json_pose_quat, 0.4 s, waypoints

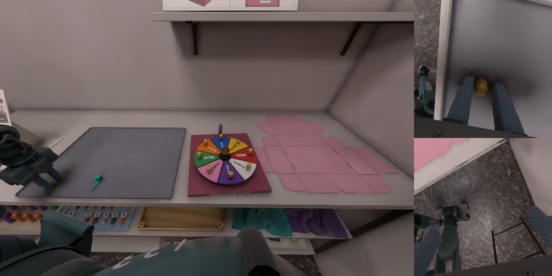R 352 -398 1052, 0 0 -100, 0 -100 0, 110. L 225 611 869, 1 0 -100, 97 22 1, 24. Base. Head 16 40. Camera 111 23 1297, 74 21 -64, 27 -96 0
{"right": {"position": [0.352, -0.398, 1.052], "rotation": [0.000, 1.000, 0.000, 0.000], "gripper": 0.110}, "left": {"position": [0.225, 0.611, 0.869], "rotation": [0.003, 0.623, 0.782, 0.004], "gripper": 0.024}, "base": [0.000, 0.000, 0.000], "head": [0.275, 0.698]}

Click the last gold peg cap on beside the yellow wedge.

{"right": {"position": [0.353, -0.398, 1.052]}, "left": {"gripper": 0.000}}
